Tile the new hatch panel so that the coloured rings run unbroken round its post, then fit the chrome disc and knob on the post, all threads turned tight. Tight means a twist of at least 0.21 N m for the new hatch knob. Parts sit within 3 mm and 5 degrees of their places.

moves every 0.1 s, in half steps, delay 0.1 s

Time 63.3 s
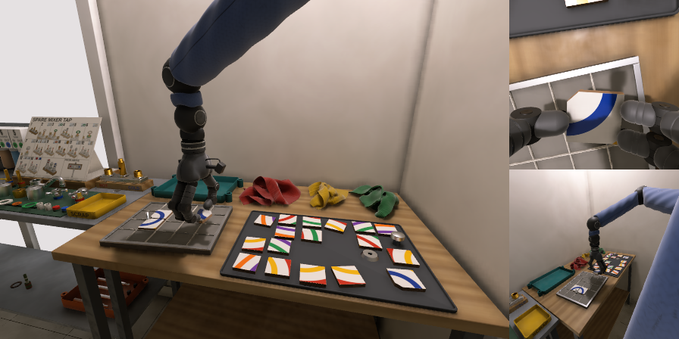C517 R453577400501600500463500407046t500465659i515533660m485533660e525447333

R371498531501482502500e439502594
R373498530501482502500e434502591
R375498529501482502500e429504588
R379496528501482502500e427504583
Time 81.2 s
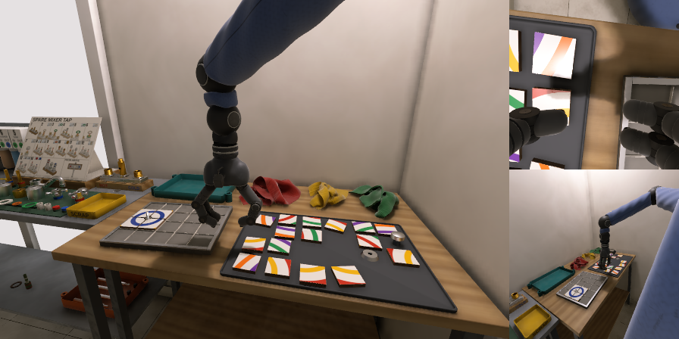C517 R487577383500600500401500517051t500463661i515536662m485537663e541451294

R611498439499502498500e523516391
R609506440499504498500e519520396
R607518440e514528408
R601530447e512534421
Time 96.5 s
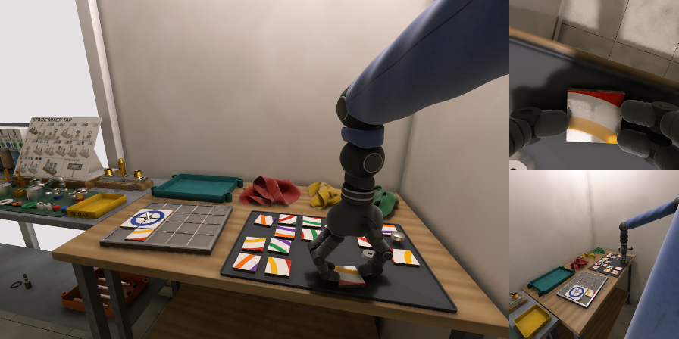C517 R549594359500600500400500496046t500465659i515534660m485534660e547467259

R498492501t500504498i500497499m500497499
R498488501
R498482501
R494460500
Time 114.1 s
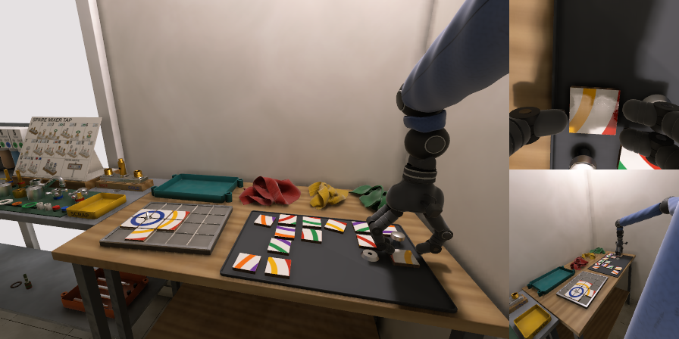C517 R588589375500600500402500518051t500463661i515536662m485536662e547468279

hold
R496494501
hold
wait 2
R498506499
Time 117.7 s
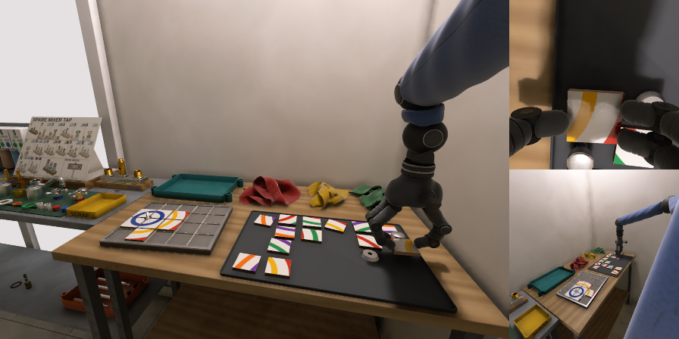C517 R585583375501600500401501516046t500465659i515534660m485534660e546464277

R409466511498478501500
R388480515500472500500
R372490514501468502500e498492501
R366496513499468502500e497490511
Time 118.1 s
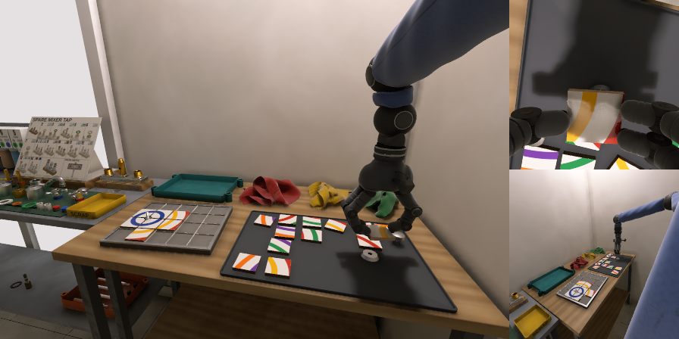C517 R565577378501600500400501498046t500465659i515534660m485534660e546461274

R365496516499468502500e498494520
R365498518499466502500e497496526
R363498516501466502500e496494528
R367498515501468502500e495494533
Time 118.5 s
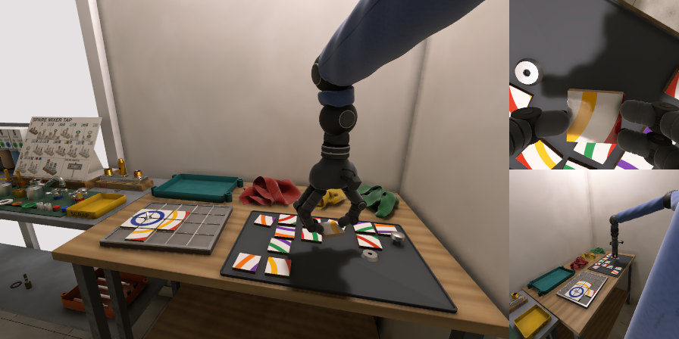C517 R537577381501600500404501474046t500465659i515534660m485534660e545458279

R365498516501466502500e492492544
R363498516499466502500
R365496516499468502500
R365496516499468502500e485492567
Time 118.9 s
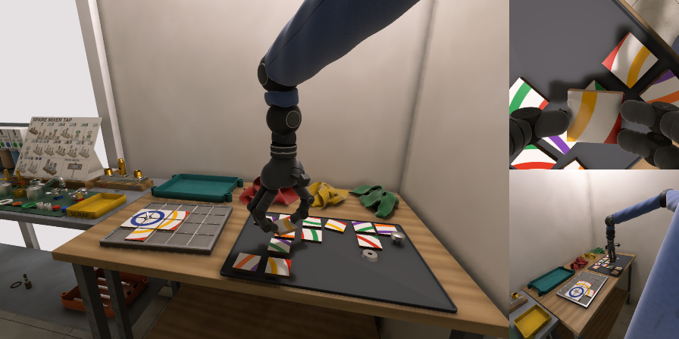C517 R508577385501600500413501451046t500465659i515534660m485534660e543456291

R367498515501466502500e480490573
R367496517501466502500e478494578
R367496517499466502500e472494586
R367498515499468502500e466492590
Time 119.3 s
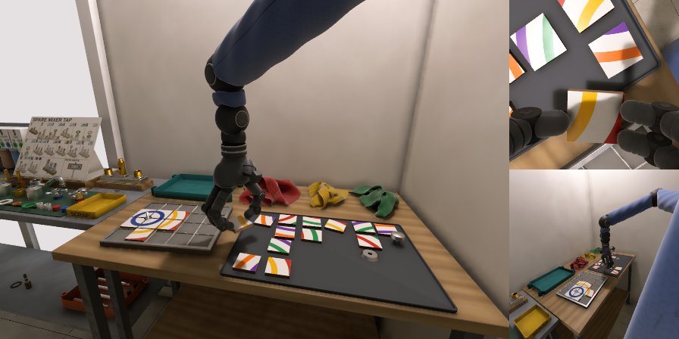C517 R480577388501600500428501431046t500465659i515534660m485534660e537452309

R367498515501468502500e459496594
R369498515501468502500e454496596
R369498515501468502500e448496597
R367496515501466502500e440496600
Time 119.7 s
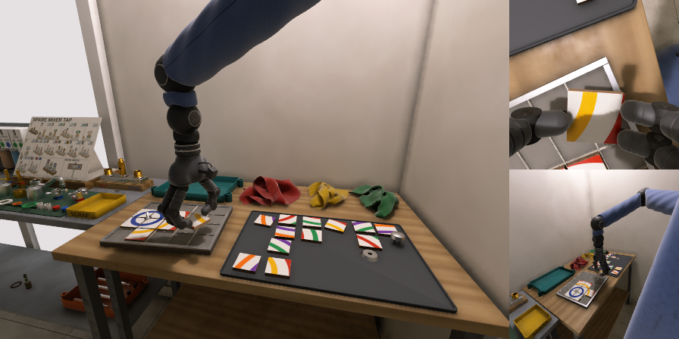C517 R452577391501600500447501416046t500465659i515534660m485534660e526450332

R365498516501466502500e433498602
R367504515500468500500
R369516515500468500500
R379526514499470502500
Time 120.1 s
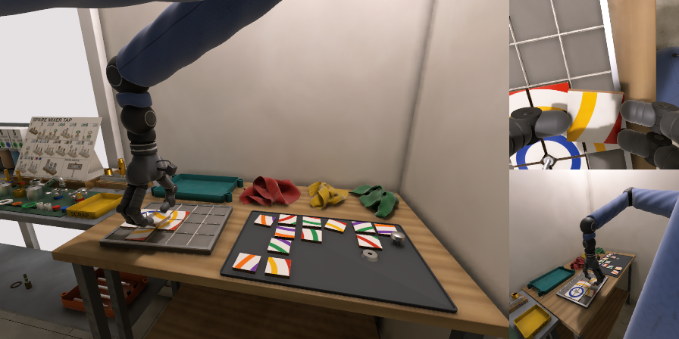C517 R423578395501600500469501405046t500465659i515534660m485534660e509450356

R401534511499476502500e435530576
R427534507501482502500e452524554
R451526504502488501500e469524535
R473514502502494501500
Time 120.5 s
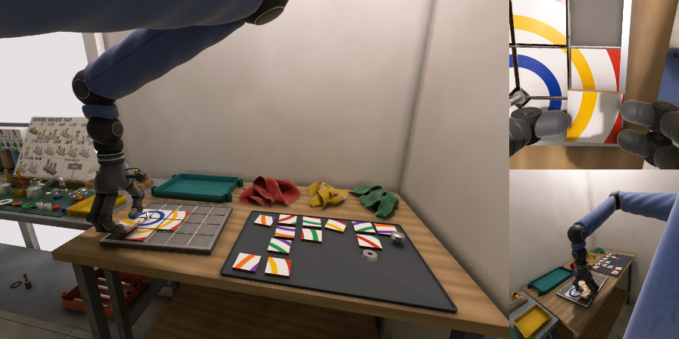C517 R404585397501600500485500401046t500465659i515534660m485534660e496455370

R490506501
R498500501500500500500
hold
hold
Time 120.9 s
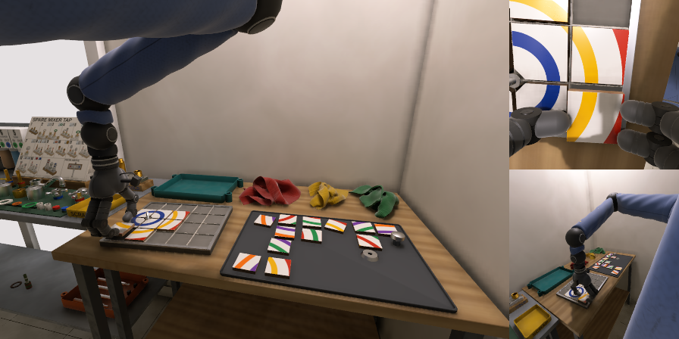C517 R402587398500600500487500401046t500465659i515534660m485534660e496456371

R498504499
R498510499500498500500
R499512498
R499508498
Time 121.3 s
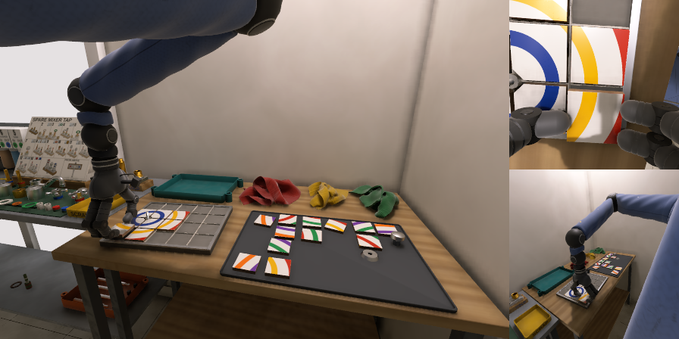C517 R402589398500600500488500401046t500465659i515534660m485534660e496458371

R498506499
hold
hold
hold
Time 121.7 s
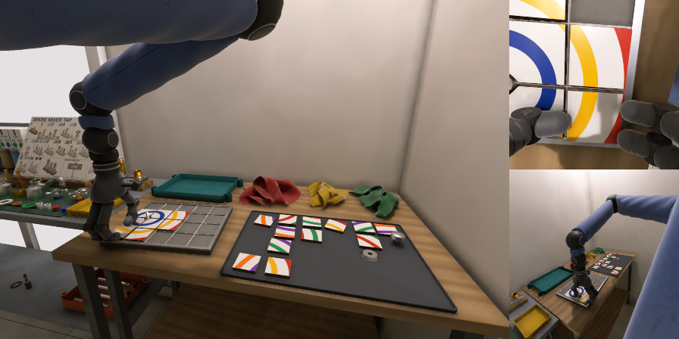C517 R402590398500600500488500401046t500465659i515534660m485534660e496459371

hold
R498500499
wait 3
Rt500502499i500498499m500498499
Rt500501500i500499500m500499500
Rt500499501i500502500m500502500
R498496499t500498503i500502501m500502501
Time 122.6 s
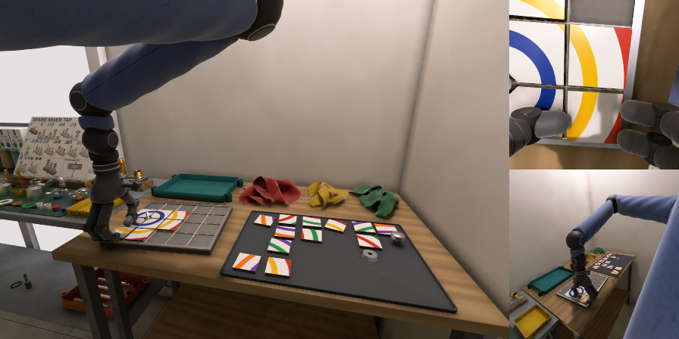C517 R402590397500600500488500401046t500465659i515534660m485534660e496459371

R498494499
R498490501
R500478500
R501460498t500500499i500501501m500501501
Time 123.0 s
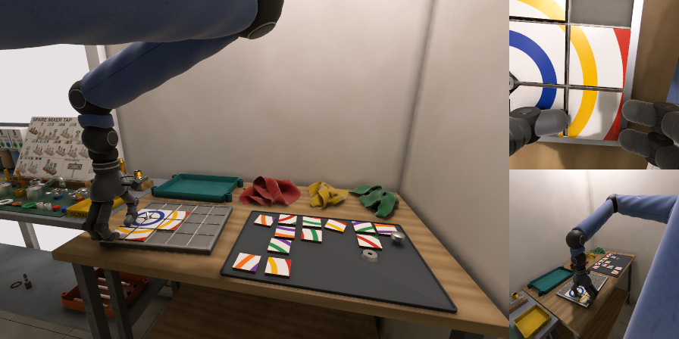C517 R402588397500600500488500401050t500463662i515535661m485535661e496457371

R513452494
R533454490500502500500e533464459
R557462483e553470440
R582474475t500499500e572480422
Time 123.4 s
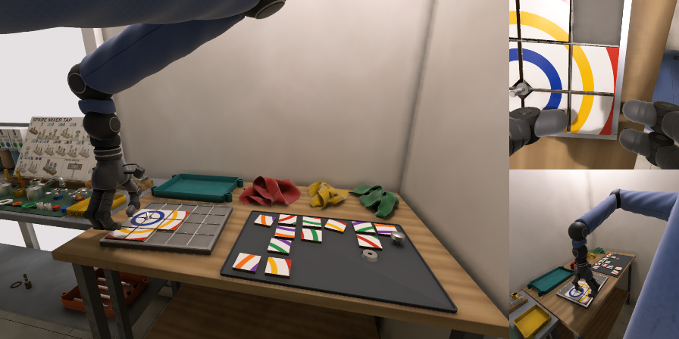C517 R410579395500600501487501401050t500463661i515536662m485536662e503450362

R603486469500502500500e584492406
R617492467e587502394
R621498464498502499500e585506389
R621498465498504499500e580508384
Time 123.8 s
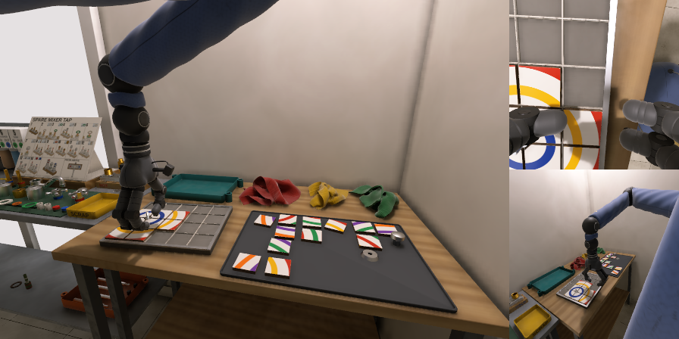C517 R434577388500600501486501401051t500462661i515536662m485536662e521449340

R623498465e574506377
R621498465499502498500e565508378
R621498464499502498500e557510378
R621498464e551512378
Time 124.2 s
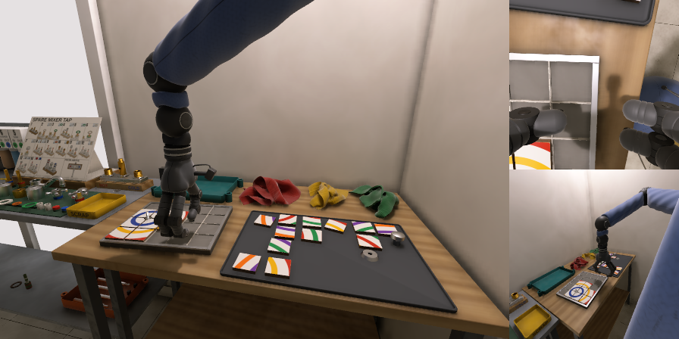C517 R461577380499600500484500401051t500462661i515536662m485536662e535450313

R621498465501504498500e543514378
R623498465e535516381
R619504466499502498500e528524393
R621518464499502498500e522526401
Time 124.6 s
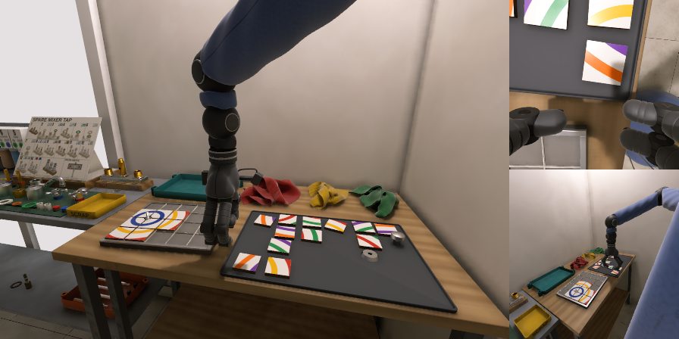C517 R488578373499600500482500402051t500462661i515536662m485536662e543454288

R612532468
R592540474499502498500
R565540480
R540532488
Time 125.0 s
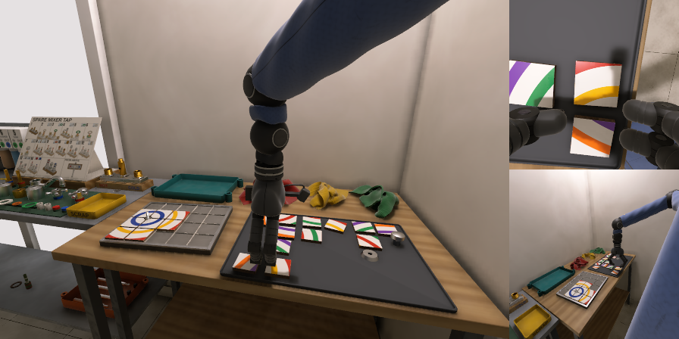C517 R508586367499600500481500402051t500462661i515536662m485536662e546460274

R519518494501502496500
R506506498
hold
hold
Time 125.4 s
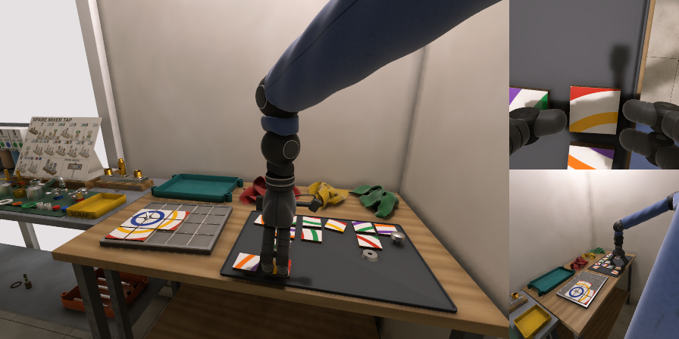C517 R511589366500600500480500402051t500462661i515536662m485536662e546462272

hold
R498506501
R498514501
R498518499
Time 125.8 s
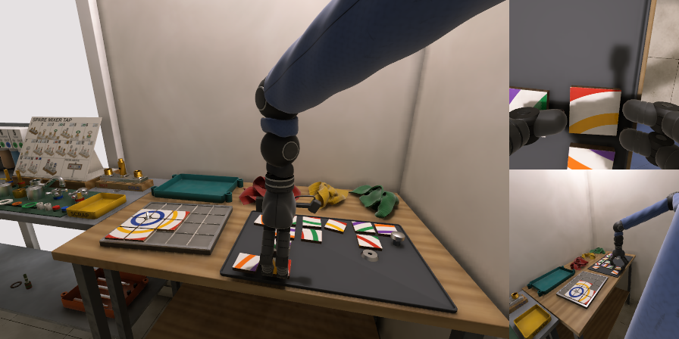C517 R511591366501600500480500402051t500462661i515536662m485536662e546463273

R498514499
R498508499
R498504501
hold
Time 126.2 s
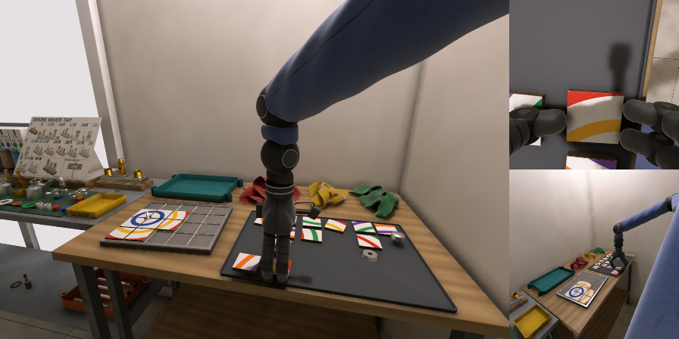C517 R512594366501600500480500402051t500462661i515536662m485536662e547464274

hold
hold
Rt500505498i500495498m500495498
hold
Rt500505498i500495498m500495498
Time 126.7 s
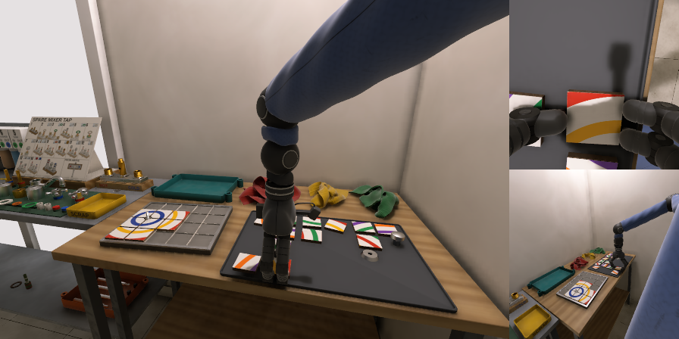C517 R512594366501600500480500402046t500465660i515534661m485534661e547464274

R498498499t500499500i500501500m500501500
Rt500501499i500500501m500500501
hold
Rt500504498i500498499m500498499
hold
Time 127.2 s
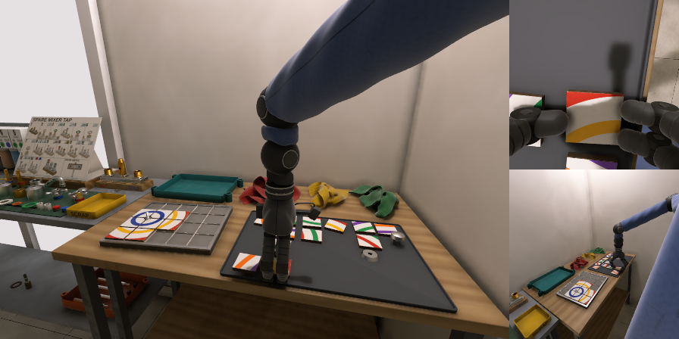C517 R512594366501600500480500402046t500465659i515534661m485534661e547464274

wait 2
R498496499
R498494499t500504498i500498499m500497499
hold
R496490501t500505498i500496499e499494498
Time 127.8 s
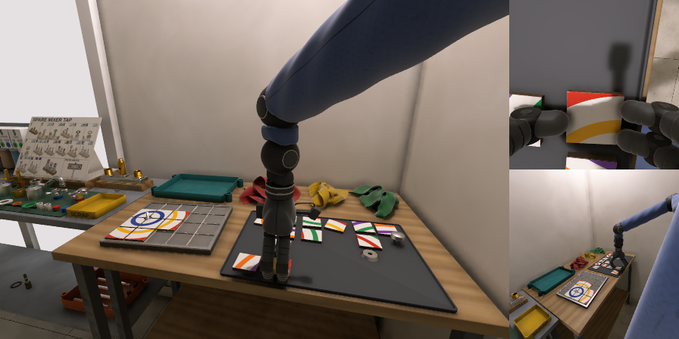C517 R512594366501600500480500402046t500465659i515533660m485533660e547464273

R496480501e499490496
R494458502500498500500e498486492
R491442505500496500500e496478493
R477438515500490500500e494468506
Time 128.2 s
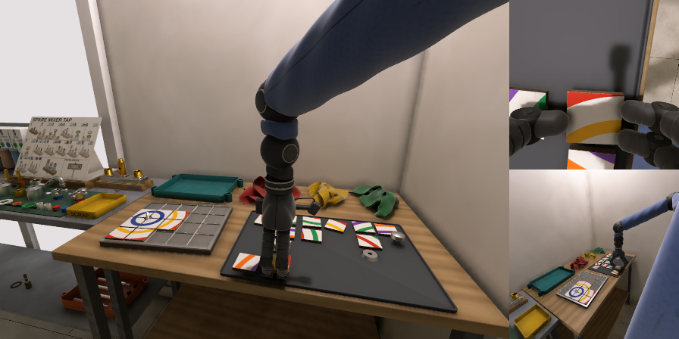C517 R511588366501600500481500402046t500465659i515533660m485533660e546460272

R458446527500482500500
R436460544500472500500
R417474558498464501500
R402488571498458501500e476480614
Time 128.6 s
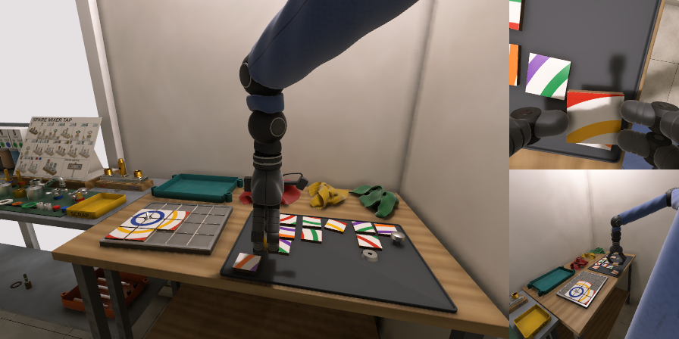C517 R501578374500600501497501400046t500465659i515533660m485533660e543454285

R393494576500454500500e469478620
R391496575500452500500e465484619
R393496574500452500500e461490614
R393496576502452501500e451492615
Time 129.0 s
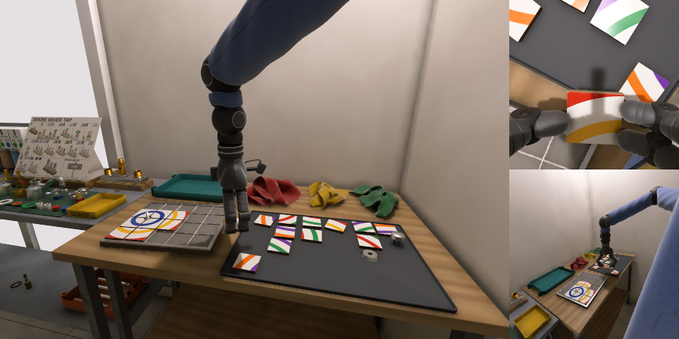C517 R479577390501600500531499405046t500465659i515533660m485533660e535449313

R395498574502452501500e449492607
R393496574501452502500e444494607
R392496577501452502500e436496607
R393496576502454499500e433496602
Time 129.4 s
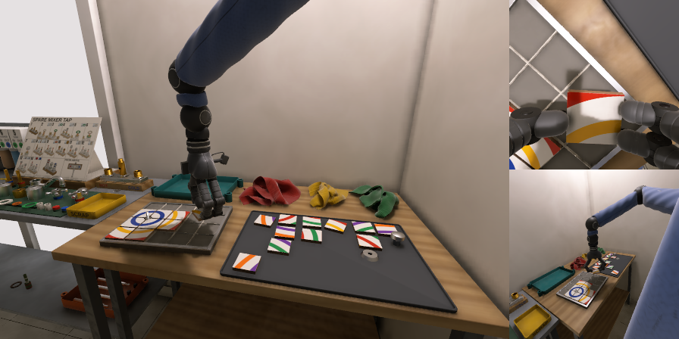C517 R456577406500600500563500422046t500465659i515533660m485533660e522446338

R392498577502454499500e428498599
R391498575501452502500e424500594
R393500574501452502500e418502589
R395508576502452501500e414508589
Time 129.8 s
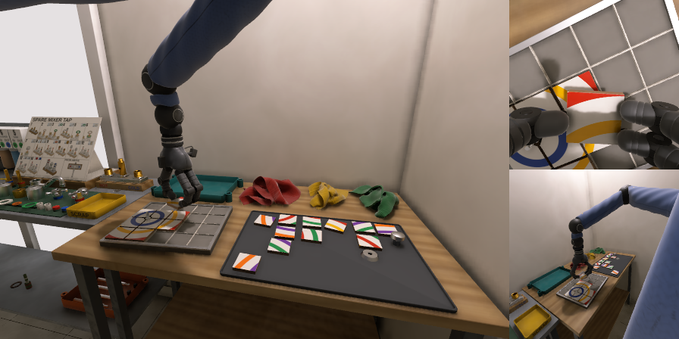C517 R433577423500600500586500449046t500465659i515533660m485533660e504445360

R398520571502456499500e416514582
R412530560502462499500e423522571
R429536549502468501500e436528557
R452530535502478501500
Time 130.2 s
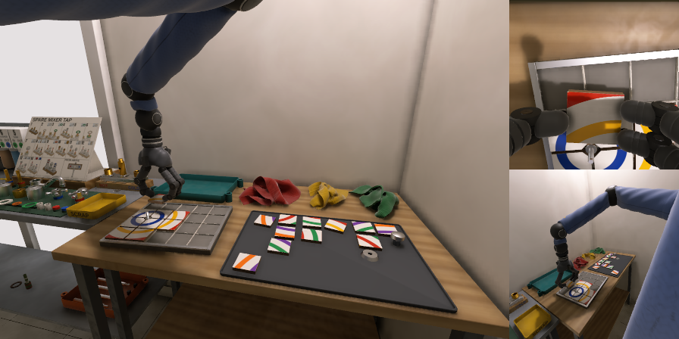C517 R413583438500600500598500479046t500465659i515533660m485533660e486448376

R470522519502488501500
R488508508502494499500
R496502501
hold
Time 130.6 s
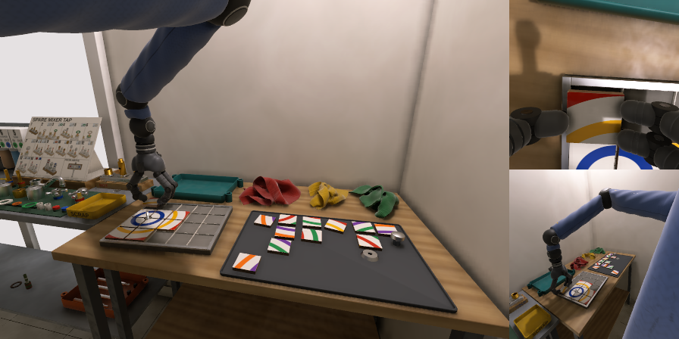C517 R408587442500600500599500488046t500465659i515533660m485533660e482450379

hold
R498504499500502500500
R498510499500504500500
R499512498
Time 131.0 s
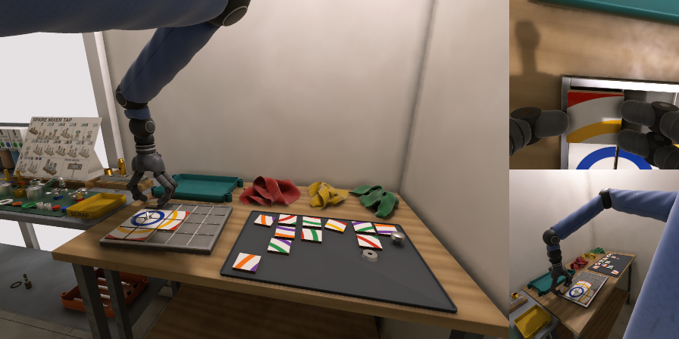C517 R408588442500600500599500487046t500465659i515533660m485533660e482452379

R500510500
R498506501
R496502499
hold
